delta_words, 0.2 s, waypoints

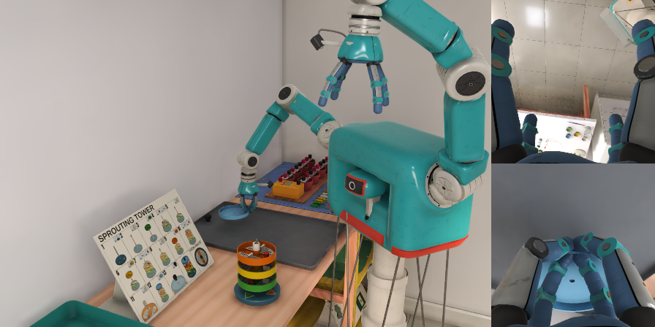R -2 824 1901, 0 100 0, -68 0 -73, 0, tips 0 -7 123, 8 0 123, 0 6 122, -7 0 122. L 210 201 989, -8 100 -4, -39 0 92, 126, tips 0 73 123, 73 0 123, 0 -73 123, -73 0 123. Base. Camera 916, -1 31 95, 100 2 0

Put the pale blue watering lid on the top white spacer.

R right 6 up 21 near 49 tipnear 1 ccw 8 close 1t500517489i475500482m499475481r524501482 L right 0 B500500500
